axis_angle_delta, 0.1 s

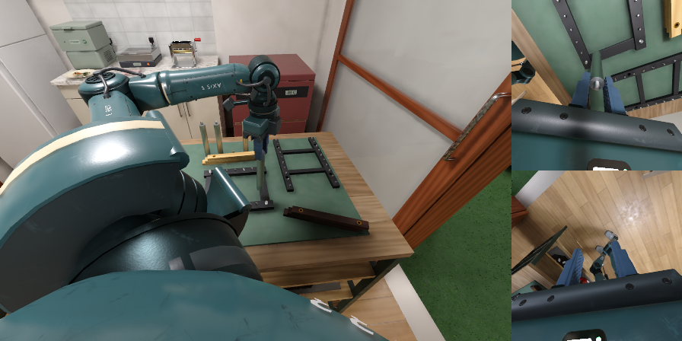R 388 -391 322, 0 1 -100, -73 -68 0, 46. L 331 440 211, 0 1 -100, 87 49 0, 22. Base. Head 57 43. Camera 74 70 561, 40 62 -68, 84 -54 0

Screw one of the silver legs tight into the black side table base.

right position: 0.0 0.0 -0.1
left position: -0.6 -3.7 -0.6; rotation: -0.10 0.07 0.99 8.1; gripper: 0.0
base: 0.0 0.0 0.0
head: -0.1 0.0
